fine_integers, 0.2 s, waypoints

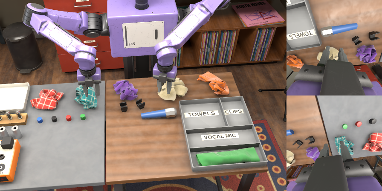R 420 -249 133, 0 0 -100, 1 -100 0, 39. L 424 68 125, 4 0 -100, -36 -93 -1, 31. Base. Camera 1461 -80 1177, -69 4 -72, 8 100 -2
42030,-24898,13266,-31412,-152,-73,3899,42404,6767,12481,-30840,5721,-566,3065,0,0,0

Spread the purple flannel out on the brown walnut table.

41942,-24822,13327,-31410,-161,-197,3899,39186,4002,12481,-30194,8587,-300,2665,13,0,0
